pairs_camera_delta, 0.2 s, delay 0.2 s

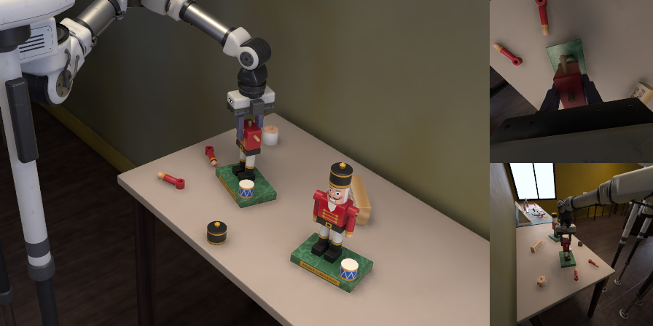R 10 -76 1762, -5 82 56, 90 -20 38, 39. Base. Camera 1080, 6 -83 -56

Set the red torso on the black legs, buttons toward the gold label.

position x=+0 y=+0 z=+1 grip=+21 | base forward=+0 left=+0 turn_left=+0.0
